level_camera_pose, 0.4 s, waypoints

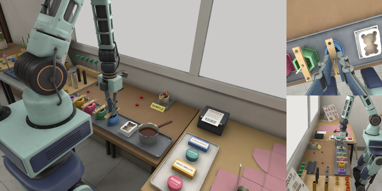R -135 552 771, 1 100 -1, 83 -1 -56, 15. Base. Camera 634, 1 52 86, 100 -3 0
R466638443501600499583499444015 B500500500

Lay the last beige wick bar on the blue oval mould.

R466640443501600500583499444008
